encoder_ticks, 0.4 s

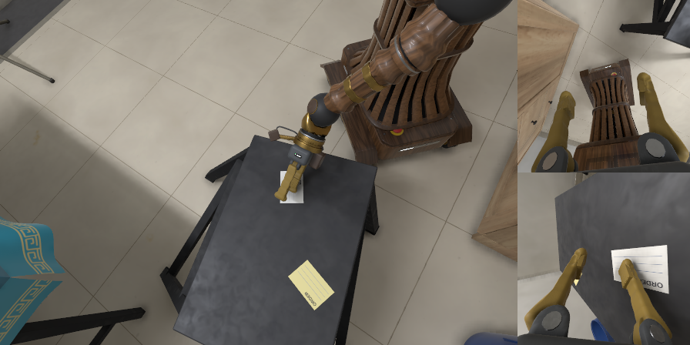R joints 87 -2 -37 98 7 43 -37, 451 -540 43, 55 -54 -64, -45 45 -77, 54. L joints 108 5 76 88 108 79 -100, 429 -47 285, 0 0 -100, 0 -100 0, 100. Torso joints 165. Camera 670 -559 698, -39 -6 -92, 18 97 -14
3043,2025,1625,3162,2129,2533,1633,54,3274,2101,2913,3050,3272,2942,906,100,165

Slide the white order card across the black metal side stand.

3032,2028,1626,3149,2135,2530,1631,54,3274,2100,2913,3049,3272,2942,906,100,165
